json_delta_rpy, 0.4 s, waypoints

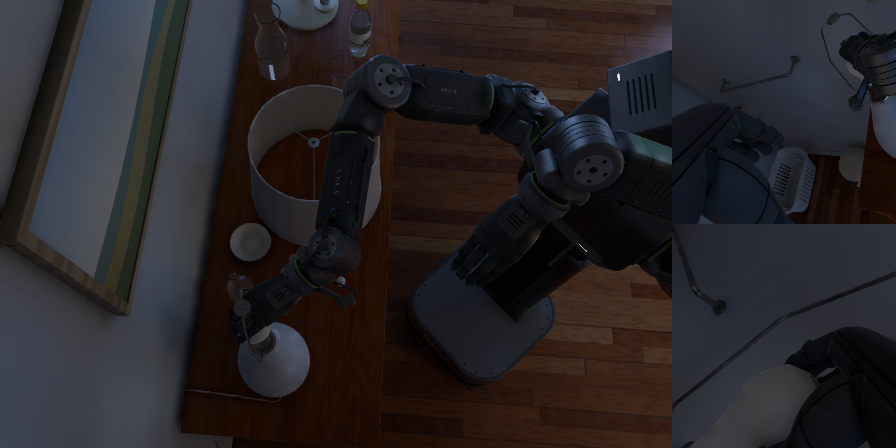R 709 -220 523, 45 -18 -88, 89 4 45, 57, tips 13 6 105, 18 76 105, 3 77 105, -11 71 102, -23 72 92. L 409 -45 761, 0 0 -100, -100 0 0, 81, tips 13 10 103, 18 -89 104, 3 -89 105, -11 -90 102, -24 -88 86. Camera 743 23 1554, -24 -27 -93, -76 65 1

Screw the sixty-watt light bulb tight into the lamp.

{"right": {"position": {"x": 0.0, "y": 0.3, "z": -1.1}, "rotation": {"roll": 0.1, "pitch": 0.2, "yaw": -14.5}, "grip": 0.52, "thumb": {"thumb_x": 0.0, "thumb_y": 11.4, "thumb_z": -0.1}, "index": {"index_x": -0.8, "index_y": -11.0, "index_z": -0.2}, "middle": {"middle_x": 0.0, "middle_y": -5.0, "middle_z": 0.0}, "ring": {"ring_x": 0.0, "ring_y": -3.0, "ring_z": 0.0}, "little": {"little_x": 0.0, "little_y": -1.0, "little_z": 0.0}}, "left": {"position": {"x": -0.1, "y": 0.2, "z": 0.0}, "rotation": {"roll": 0.0, "pitch": -0.1, "yaw": 0.0}}}
